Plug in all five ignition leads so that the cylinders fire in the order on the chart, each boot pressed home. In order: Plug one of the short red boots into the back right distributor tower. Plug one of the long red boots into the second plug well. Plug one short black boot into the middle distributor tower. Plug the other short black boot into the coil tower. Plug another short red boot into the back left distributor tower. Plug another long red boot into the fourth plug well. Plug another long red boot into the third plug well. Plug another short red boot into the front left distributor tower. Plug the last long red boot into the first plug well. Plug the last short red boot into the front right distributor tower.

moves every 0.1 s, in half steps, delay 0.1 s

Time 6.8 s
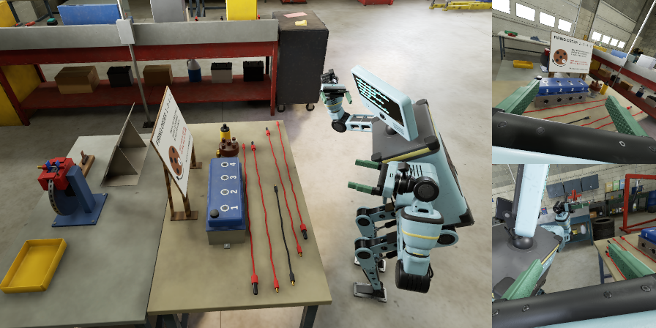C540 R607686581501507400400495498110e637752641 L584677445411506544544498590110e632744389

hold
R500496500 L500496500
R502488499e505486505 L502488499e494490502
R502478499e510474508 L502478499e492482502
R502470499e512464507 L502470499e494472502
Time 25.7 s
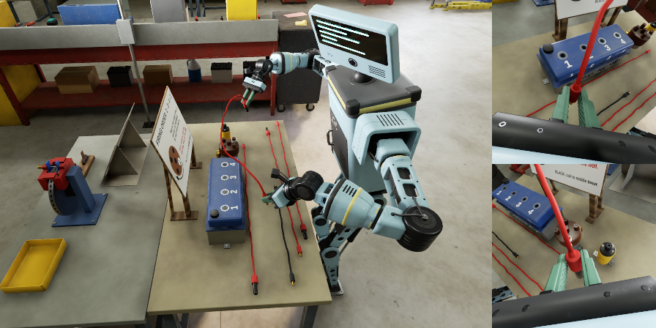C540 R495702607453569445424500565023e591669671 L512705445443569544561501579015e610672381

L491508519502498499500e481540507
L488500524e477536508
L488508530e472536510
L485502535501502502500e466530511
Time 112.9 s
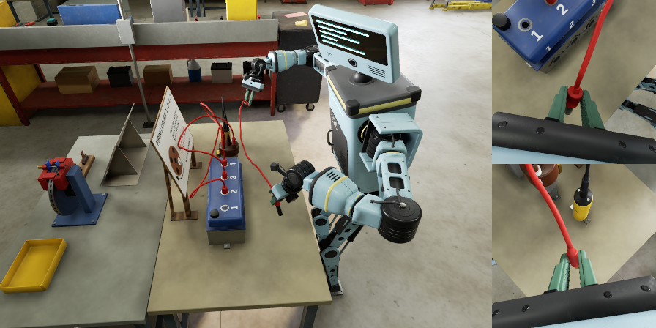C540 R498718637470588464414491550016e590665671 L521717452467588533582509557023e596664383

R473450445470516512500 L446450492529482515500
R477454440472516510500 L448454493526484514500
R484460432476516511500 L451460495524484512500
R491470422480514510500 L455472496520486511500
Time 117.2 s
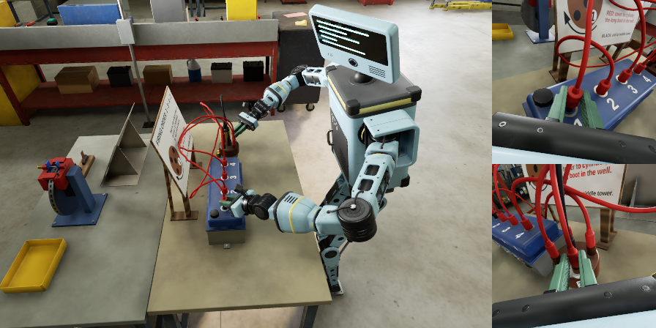C540 R480730579430536438433499574016e575689662 L472725461428542555561501579023e573675393

R500530500 L500534500
R500530500 L500540500
R499524498 L500538500
L500530500
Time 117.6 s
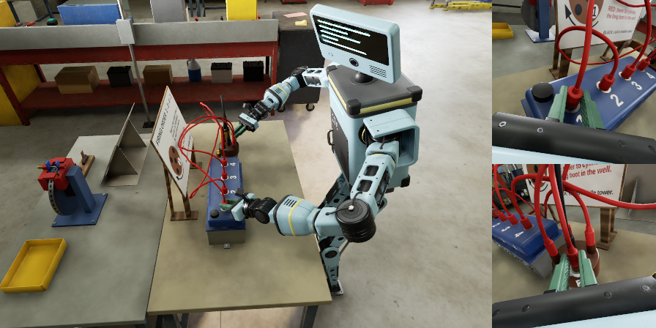C540 R480732580430535438433499574016e575690661 L472729461427541555561501579023e572677393

hold
R500522500
R500516500 L500514500
R499510498 L500506500
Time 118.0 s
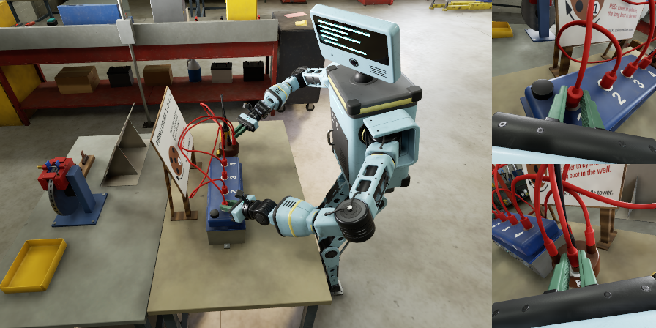C540 R480732580430535438433499574016e575690661 L472730461427540556561501579023e571677394

R499504498 L500502500
R500502500 L500498500
hold
R500500500
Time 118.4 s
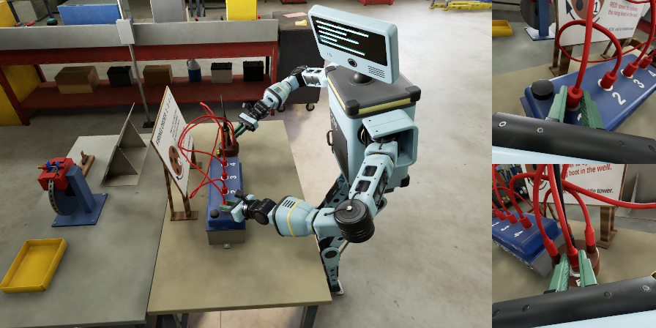C540 R480732580431537438433500574016e575689662 L472730461428542555561500579023e572677393

hold
hold
R500500500500500500510 L502498499500500500515
hold
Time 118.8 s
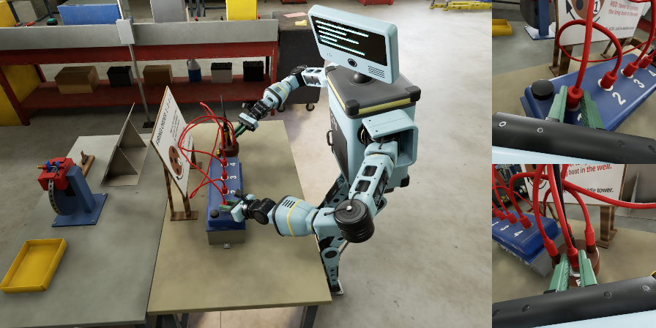C540 R480732579431538438433500574016e575689662 L472730461428542555561500579023e572677393

hold
hold
hold
hold
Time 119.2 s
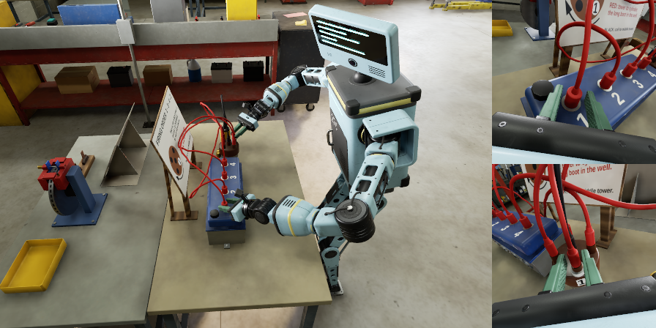C540 R480731579431537438433500574026e575689662 L472730461428542555561500579038e572677393

R503500503 L504500499
R510498508 L509496494
R519490516 L519490485499500498500
R530482525501500498500 L529484478
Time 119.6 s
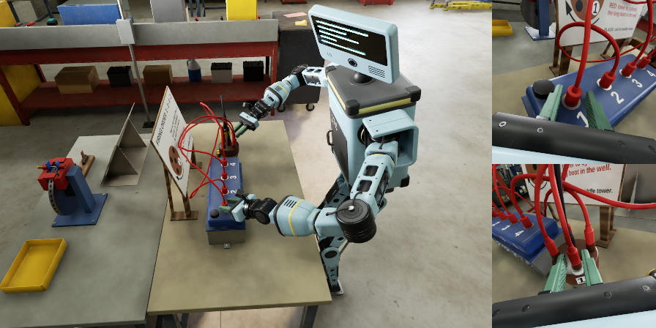C540 R481731581431538438433500574026e576688662 L473729460428542555561500579038e573676393

R536472534505500495500e526440526 L541474474496500495500
R539464537509500489500 L552464469493500489500
R537454538514502484500 L558454468488500485500
R536454534518502476500 L559450472484500479500
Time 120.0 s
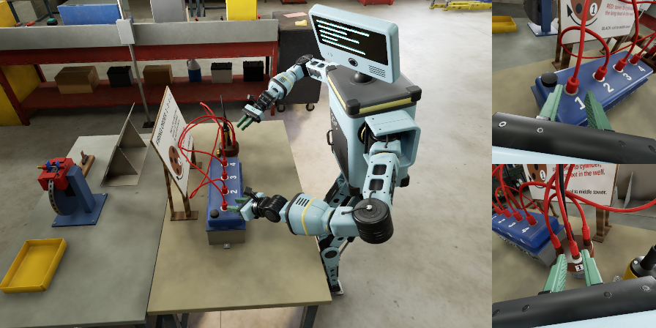C540 R489724588433545441433499575026e581677668 L483722453430548553561500579038e582671388

R535448530522500473500 L559444474481500476500
R534446526523498471500 L561442473480500472500
R532446525524498473500 L557442474480502472500
R529450523522500475500 L552450478482502474500
